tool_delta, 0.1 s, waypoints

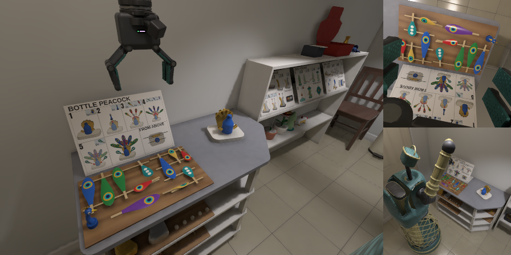R -112 150 425, 0 100 0, -89 0 -45, 112. Base. Camera 1376, 2 54 84, 100 -4 0

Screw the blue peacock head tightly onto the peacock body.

R504513520 B500500500
